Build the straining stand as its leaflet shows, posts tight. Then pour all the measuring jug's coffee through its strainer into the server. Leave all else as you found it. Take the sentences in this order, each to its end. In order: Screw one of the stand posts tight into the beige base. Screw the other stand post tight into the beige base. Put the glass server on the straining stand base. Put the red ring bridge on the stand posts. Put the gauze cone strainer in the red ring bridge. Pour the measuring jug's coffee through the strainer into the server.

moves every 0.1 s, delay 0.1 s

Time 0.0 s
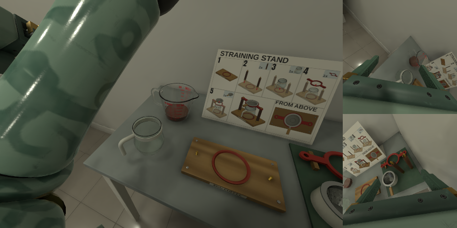C540 R622542237526569568580524445110e561507254 L429528328520568571592463510110e488491301 E538540

hold
E490502
E464508
E431515
E404522
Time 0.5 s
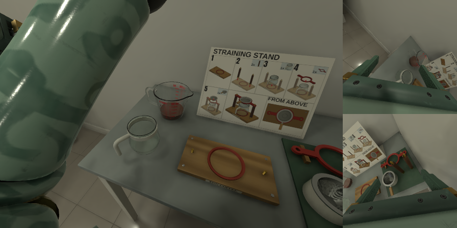C541 R621542247521569570584524451110e558506259 L422528323514568572591463517110e483491301 E534541

E394524
R500499499 E406521
L500500499 E437514
hold
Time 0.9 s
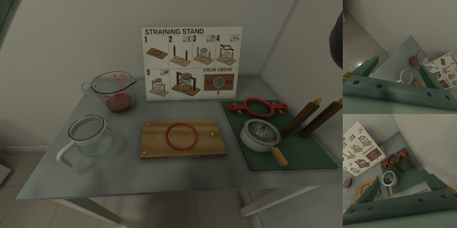C546 R603540296491569572596524489110e541504282 L390526287484568572577463552110e455489291 E510546

L500499499
hold
hold
hold
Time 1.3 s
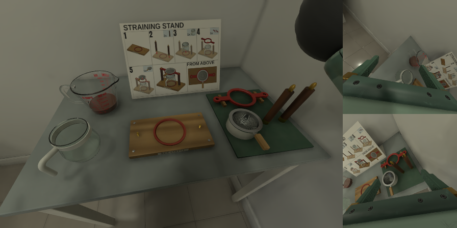C547 R598539305486569571597524496110e537504286 L386526279479568571573463557110e450488288 E506547

hold
hold
R499497499e500502501 L500497499
R499493499e501503502 L500493498e504491494
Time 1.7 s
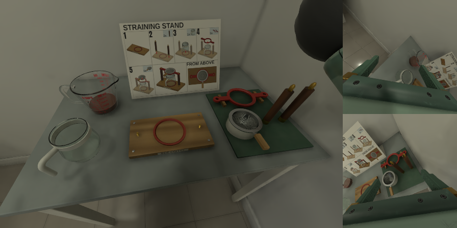C547 R598539305486569571597524496110e537504286 L386526279479568571573463557110e450488288 E506547

R500487498501500500500e501498500 L500488498e506485490
R501483498e501492497 L500483498501500500500e507483489
R500479498e500488495 L500479498e507482490
R500476499e499486494 L499476498e507480489
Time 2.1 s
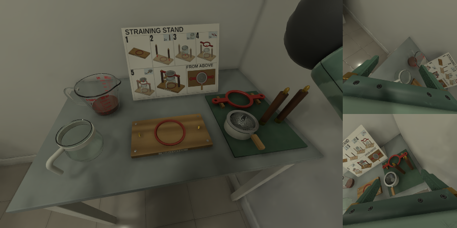C547 R598539307486568572597524496110e537507288 L386526281479567571573462557110e453488287 E506547

R500472499e499483493 L499473499e507479489
R500474498e499484493 L500474499e506480490
R500476499e499484493 L500476499e506481492
R500478500e499484493 L500478499e505482493
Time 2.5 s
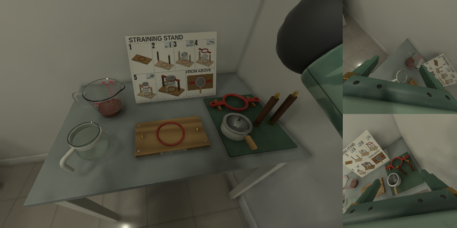C547 R599537312486568572597524496110e538511291 L386524286479567571573462557110e456490288 E506547

R500477500e499483493 L500477500e504482493
R500476499e499482493 L500476499e504482493
R500477499e499483493 L500477499e504482493
R500477500e499483493 L500477499e504482494
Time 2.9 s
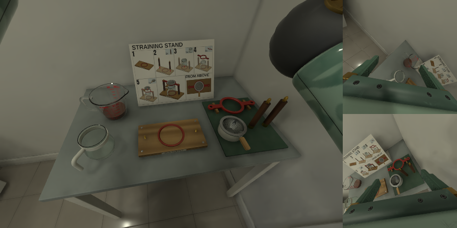C547 R599538316486568572597524496110e538513292 L387525290479567571573462557110e458491290 E506547

R500477500e499481493 L500476500e503482494
R500478499e499482493 L500478500e503483494
R500479499e499482494 L500480500e503483494
R500479500e499482494 L500479500e503483494
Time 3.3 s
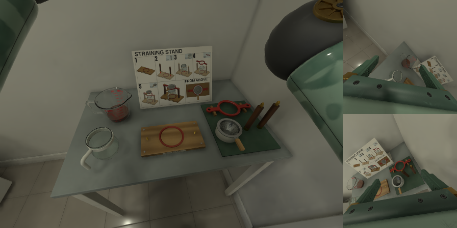C547 R600538321486568572597524496110e538516295 L387525295479567571573462557110e460494292 E506547

R500479500e499481494 L500478500e502483495
R500478499e499481494 L500478499e502482495
R500476500e499479493 L500476499e502481494
R500478500e499480494 L500478500e502482495
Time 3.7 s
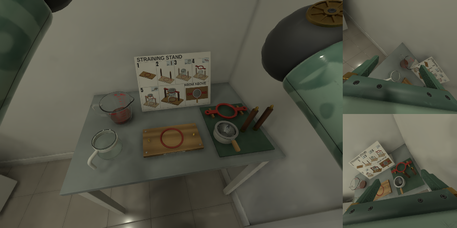C547 R600538325486568572597524496110e538517296 L388525299479567571573462557110e462496294 E506547

R500479500e499479494 L500478500e502482495
R500480500e499480494 L500480500e502482496
R500478500e499479494 L500478500e502481495
R500477500e499478494 L500477500e502481495
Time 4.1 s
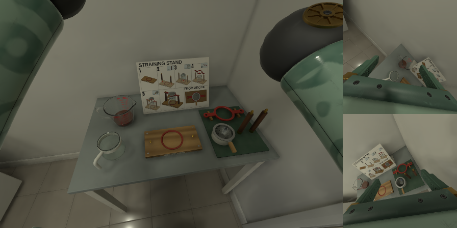C547 R600539329486568572597524496110e538518297 L388526303479567571573462557110e463498295 E506547

R500479500e499479495 L500478500e502482496
R500480500e499480495 L500479500e502482496
R500482500e499481496 L500481501e502483496
R500485500e499484497 L500485500e502485497
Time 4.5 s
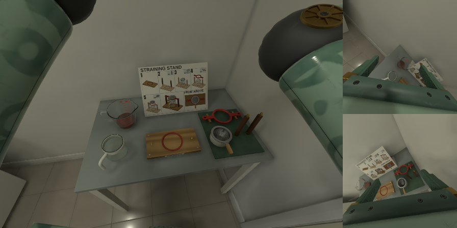C547 R601539332486568572597524496110e538518297 L388526306479567571573462557110e464499296 E506547

R500489500e499488498 L500490500e501488499
L500495500
L500498500499500500500
hold
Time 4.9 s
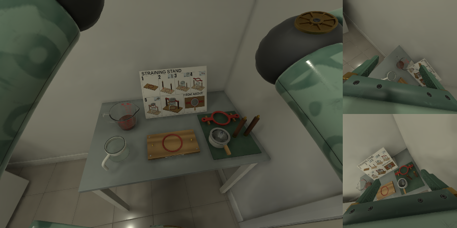C547 R601542334486568572597524496110e538519298 L389528308479567571573462557110e465500298 E506547

hold
hold
hold
B500501506
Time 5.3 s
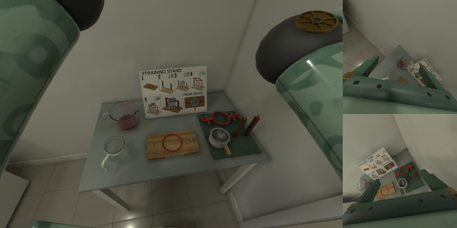C547 R601542334486568572597524496110e538519298 L389528308479568570573463557110e465500297 E506547

B500504520
B499507538
R497498500499500500500 B499510553
B499511562
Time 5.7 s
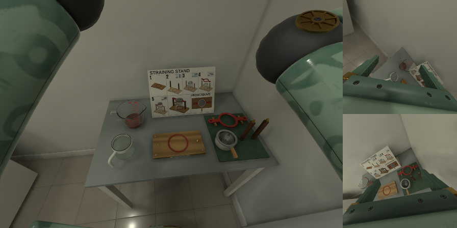C547 R601542334486568572597524496110e540519297 L388528308479568570573463557110e467500298 E506547

B499511562
B499509554
B499507540
B500504521
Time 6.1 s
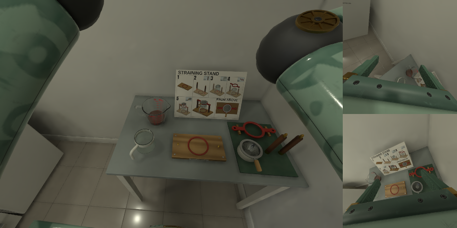C547 R601541334486569571597524496110e540519297 L389528308479568571573463557110e467500298 E506547

hold
hold
hold
hold
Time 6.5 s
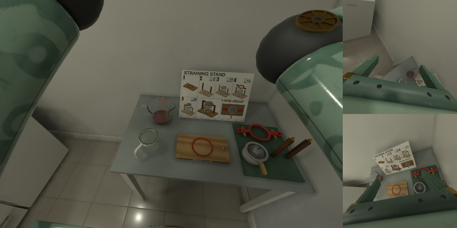C547 R601542334486569571597524496110e538519298 L388528308479568571573463557110e465500297 E506547

hold
hold
hold
R506512505498492492460e505508503
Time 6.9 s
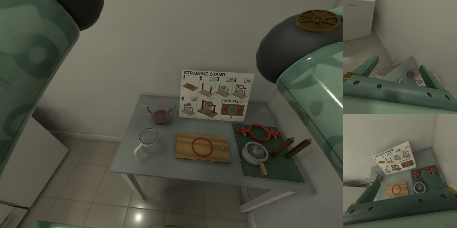C547 R601541334486569571597524496110e538519298 L389528308479568571573463557110e465500297 E506547

R511525510497484484460e510515506
R517538514495478477460e515528508
R520544515494474474483e518542509
R520546512494472474500
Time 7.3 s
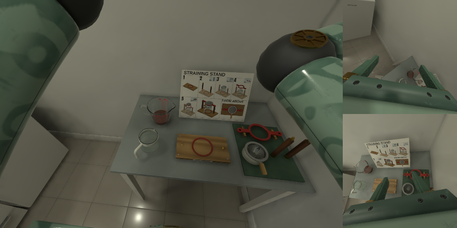C547 R606553339487576564598500519054e542525300 L389528308479568571573463557110e465500297 E506547

R517545508495470476500
R514542505495467478500
R513540502494465479500
R513541499493464480500
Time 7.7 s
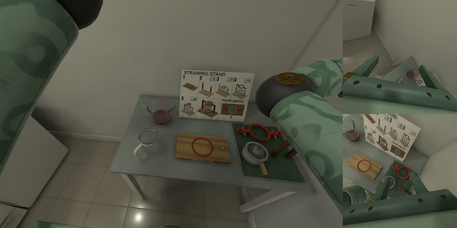C547 R613571342488585551574474562054e550543302 L388527308479568571573463557110e465500297 E506547

R513542498493464480500e521541492
R514542496493463480500e520544488
R514540495494463480500
R513538493494462483500
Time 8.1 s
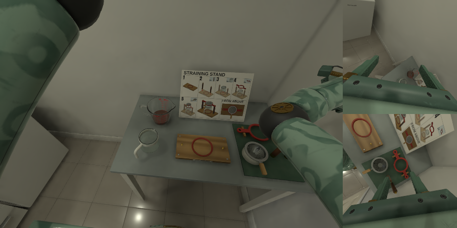C547 R618589342491593535523468592054e559559299 L388528308479568571573463557110e465500297 E506547

R511536493493461486500
R510535491492460489500
R510533489492460491500
R510531487492459492500e522521483
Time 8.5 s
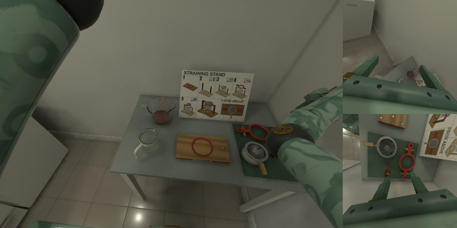C547 R623604339494598519464480591054e567572293 L389528308479568571573463557110e465500297 E506547

R509529487492459492500e521521482
R509527487492462493500e519518483
R508524488493466494500e516516484
R506516492495476495500
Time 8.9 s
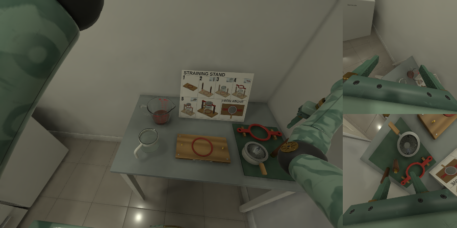C547 R627616334497600504419496559054e576580286 L389528308479568571573463557110e465500297 E506547

R504509495497485497500
R501503498
hold
R500500500500500500500
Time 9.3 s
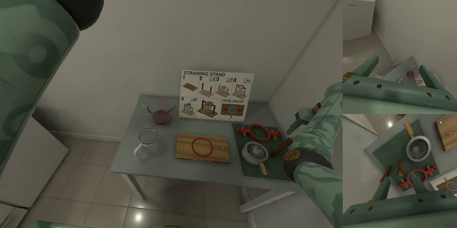C547 R628620332500600499409501542054e579584283 L388528308479568571573463557110e465500297 E506547

hold
hold
hold
hold
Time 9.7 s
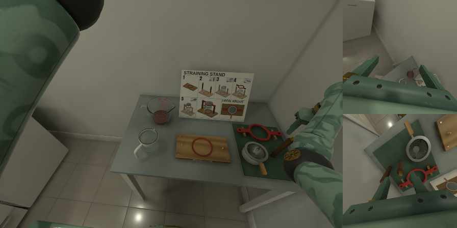C547 R628620332500600499409501542054e579584283 L389528308479568571573463557110e465500297 E506547

hold
R500498499
hold
hold
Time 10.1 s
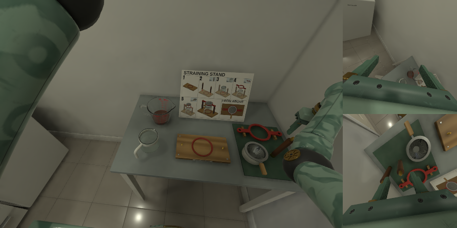C547 R628620332500600499409501542054e579583283 L389528308479568571573463557110e465500297 E506547

hold
R500509501500499500500
R500519501
R500527500500499500500
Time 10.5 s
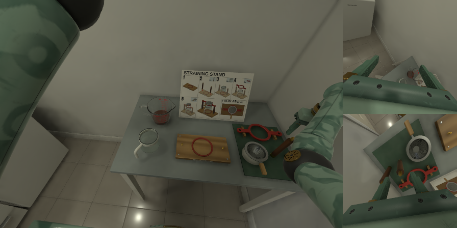C547 R628622332500600499409501541054e579584282 L389528308479568571573463557110e465500297 E506547

R500528500
R500528499
R500527499500500499500
R500522499
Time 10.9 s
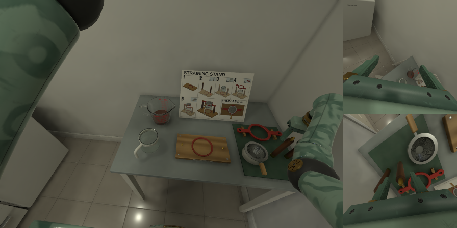C547 R628634332500600499409501541054e582587278 L389528308479568571573463557110e465500297 E506547

R500515499
R500507499
hold
hold
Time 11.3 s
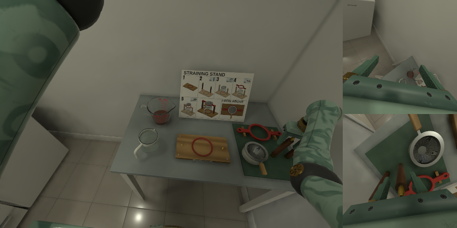C547 R628640332501600498409501541054e583589276 L388528308479568571573463557110e465500297 E506547

R500499500500500500460
R500499500500500500460
R500499500500500500460
R500499499500500500490
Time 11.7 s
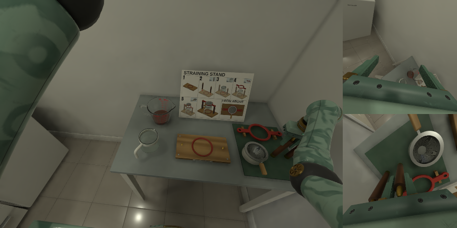C547 R628640332501600499409501541024e583589276 L389528308479568571573463557110e465500297 E506547

R501499499500500500490
R500499500500500500490
hold
hold
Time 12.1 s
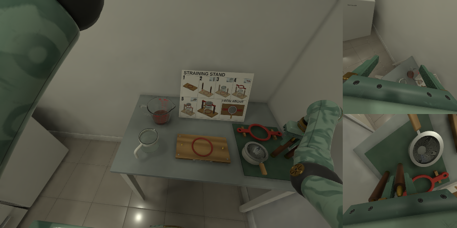C547 R628640332500600499409501541024e583589276 L389528308479568571573463557110e465500297 E506547

hold
hold
R500485499
R498471501500498500500
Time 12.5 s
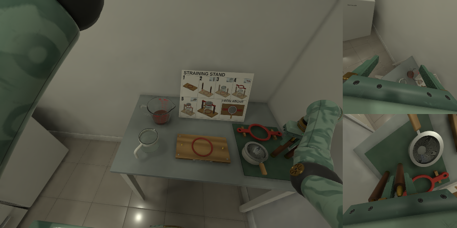C547 R628640332500600499409501541024e583589276 L389528308479568571573463557110e465500297 E506547

R490466507500488500500
R479470513500475500500
R469477520500463500500
R463483524500456501500
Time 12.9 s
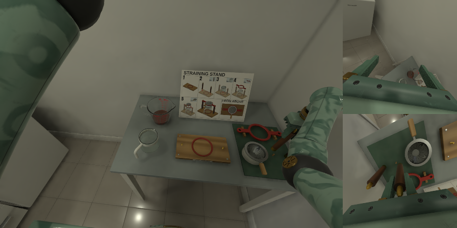C547 R622627336501600499402501517024e579586280 L389528308479568571573463557110e465500297 E506547

R460486525500453501500e490495508
R458488524501452501500
R456491521501452501500
R454494518501452501500
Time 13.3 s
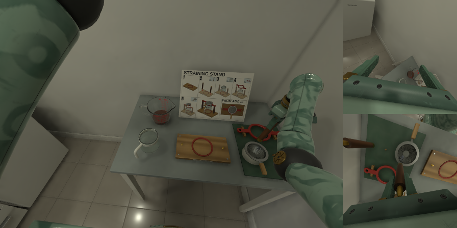C547 R605621346500600499413500451024e574584284 L389528308479568570573463557110e465500297 E506547

R456498514501452501500
R460500511501452501500
R461502508500453501500
R460503507500453501500
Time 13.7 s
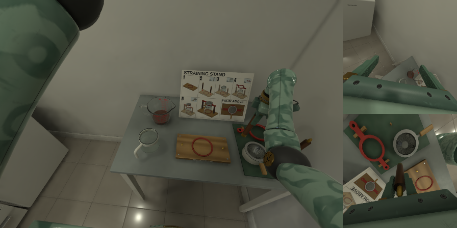C547 R587621352500600499464499407024e568584285 L389528308479568570573463557110e465500297 E506547

R456505506501451501500
R456505504501452501500
R456506502501452501500
R457506501501453501500
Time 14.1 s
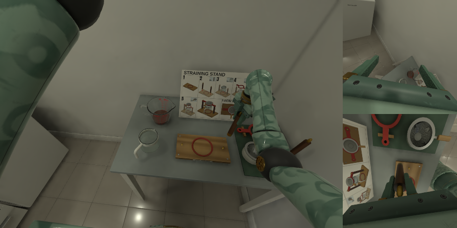C547 R572623354500600498525498403024e564586285 L389528308479568570573463557110e465500297 E506547

R455506500501451501500
R455504498501452501500
R453505496500452501500
R450505494500452501500
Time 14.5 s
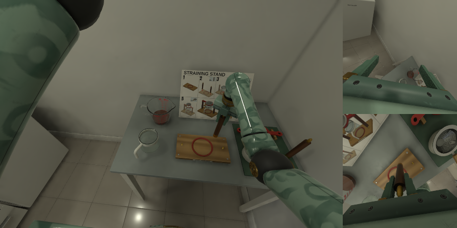C547 R551626353500600499586499448024e560587284 L389528308479568570573463557110e465500297 E506547

R450504492500451501500
R449504489501451502500
R451504488500452502500
R451503487500453501500
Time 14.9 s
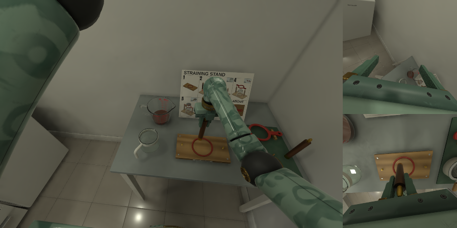C547 R532628350501600498600500508024e554588284 L389528308479568570573463557110e465500297 E506547

R454502488500456501500
R459502489500461501500
R472501492500472501500
R485500495501484501500
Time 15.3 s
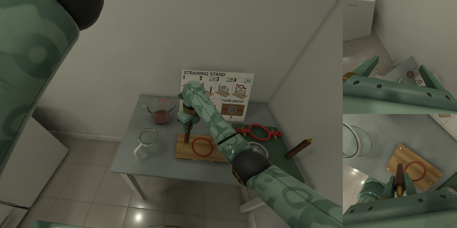C547 R512629345501600498572501569024e547587284 L389528308479568570573463557110e465500297 E506547

R495500498
R499500499500498501500
hold
R500499500
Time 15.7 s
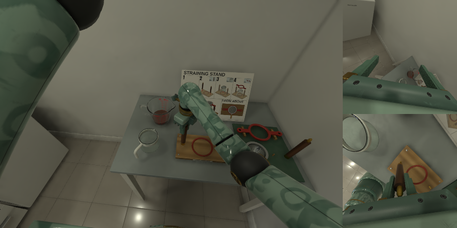C547 R509630344500600498565501576024e546588283 L389528308479568570573463557110e465500297 E506547

hold
hold
hold
R500500500
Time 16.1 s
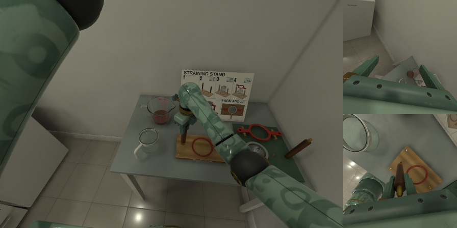C547 R509630344500600498565501576024e546587283 L389528308479568571573463557110e465500297 E506547

R500503501501500499500
R499504502
R499504503501500499500
R499504502
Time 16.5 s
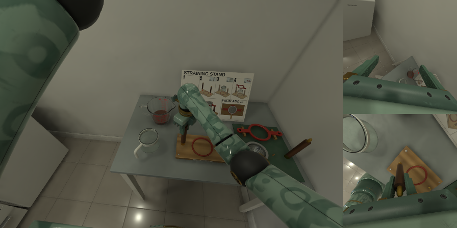C547 R509631345501600499565500576024e546587284 L389528308479568571573463557110e465500297 E506547

R499505502501500500500
R499505501502500500500
R500505501
R500505500
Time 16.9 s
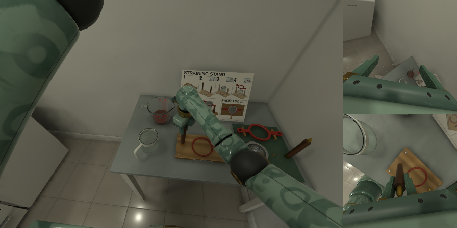C547 R509633345501600501565498576024e546587284 L389528308479568570573463557110e465500297 E506547

R500505500
R500506500
R501505500
R501505500
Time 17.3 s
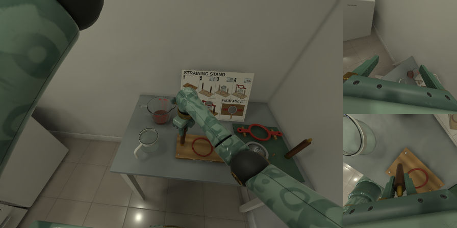C547 R508636345501600501565499576024e546587283 L389528308479568570573463557110e465500297 E506547

R501505500
R500499499
hold
hold
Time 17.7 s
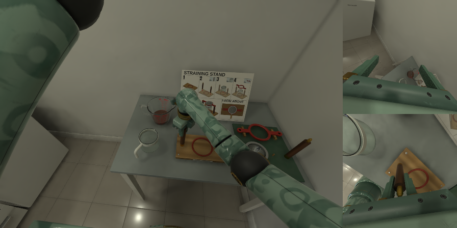C547 R508636345501600501565499576024e546587283 L389528308479568570573463557110e465500297 E506547

R501499499
R501499500
hold
R501499500500503499500
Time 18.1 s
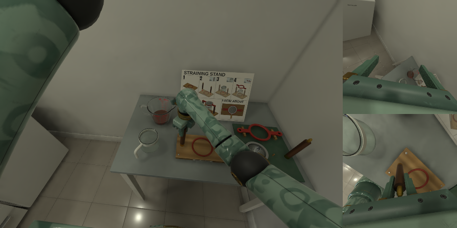C547 R508636345501600501565499576024e546587283 L389528308479568570573463557110e465500297 E506547

R501499500500516499500
R501499499500531500500
R501500499500544500500
R501500499499552500500
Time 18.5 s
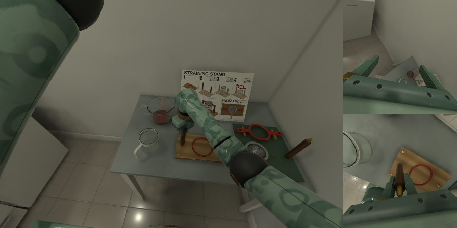C547 R509636345501600501585499553024e545588283 L389528308479568570573463557110e465500297 E506547

R501500499499555500500
R500500499499555500500
R500500499499556500500
R500500499499556500500e492501496
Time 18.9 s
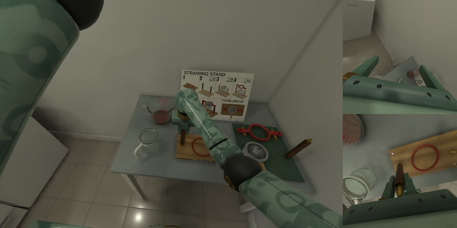C547 R509636346501600501597499478024e541589281 L389528308479568571573463557110e465500297 E506547

R500500499500556500500e496501498
R500501499500556501500e499501499
R500501499500555501500e500500500
R500501499500556501500e499501499
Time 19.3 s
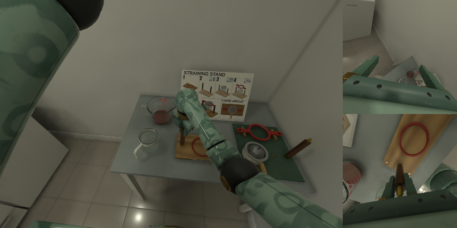C547 R509636346502600501552500415024e539589280 L389528308479568571573463557110e465500297 E506547

R500501499500556501500e500501499
R500501499500556501500e503502500
R500501499500556501500
R500501500500556501500e501502499
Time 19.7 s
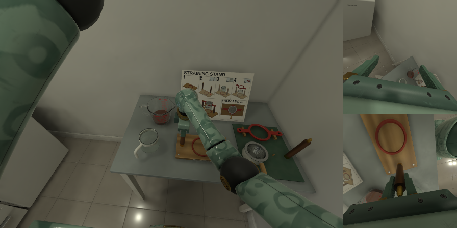C547 R509636346502600501475501403024e539589280 L389528308479568570573463557110e465500297 E506547

R500501500501557501500e502501499
R500501500501556501500e502501499
R500501500501556501500e501501499
R500501500501556500500e502502499
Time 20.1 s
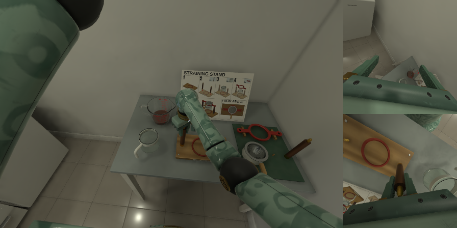C547 R509636346501600501413501451024e538589280 L389528308479568571573463557110e465500297 E506547

R500501500501556500500e501502499
R501501500501556500500e501502499
R501501500501556500500e499502498
R501501500501556500500e500501499
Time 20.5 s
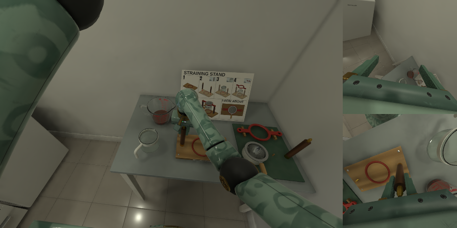C547 R509636346501600500404501529024e538589280 L389528308479568571573463557110e465500297 E506547

R501501500501555500500e502501500
R501501500501554500500e501501499
R501501500501548500500
R501501500501537500500
